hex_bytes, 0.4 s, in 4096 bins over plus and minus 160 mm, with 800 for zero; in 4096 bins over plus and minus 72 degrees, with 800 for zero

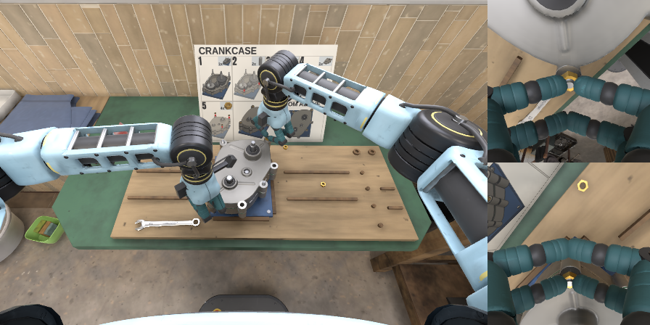R 84 500 441, 5 100 6, 68 1 -74, 0, tips 19 -5 108, 19 5 107, -19 11 108, -19 -9 107. L -97 502 225, -6 100 -5, 61 0 -79, 4, tips 19 11 107, 19 -9 108, -19 -6 108, -19 4 107. Base. Head 0 55. Camera 605, 0 82 57, 100 0 0

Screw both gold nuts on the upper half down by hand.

7CD89F7FD79D804C48FFF8007C681880084B8228008318258007CA8308387607FD859804C46FFF8008008008008008008007F180880080D80C800800800800800
